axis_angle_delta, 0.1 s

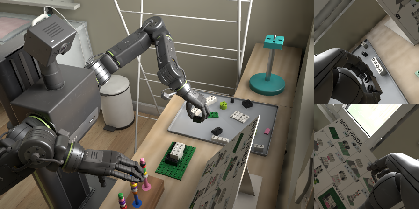R 470 -280 286, 31 14 -94, 85 40 34, 81, tips 13 -10 103, 18 89 104, 3 90 105, -11 90 102, -24 88 86. L 507 193 95, 7 0 -100, -100 0 -7, 27, tips 13 -19 104, 20 -58 105, 5 -58 105, -8 -36 48, -18 -35 43. Base. Camera 771 -652 854, -36 70 -61, 91 40 -8

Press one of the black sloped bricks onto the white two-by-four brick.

right position: 0.0 0.0 0.0; rotation: 0.94 0.26 0.20 0.1
left position: -2.0 -6.6 0.7; rotation: -0.31 0.15 -0.94 1.6; gripper: 1.2; thumb: 0.1 -1.7 -0.5; index: -0.1 0.9 -0.2; middle: -0.1 0.9 -0.3; ring: 0.0 0.1 0.1; little: 0.1 0.1 0.0
base: 0.0 0.0 0.0
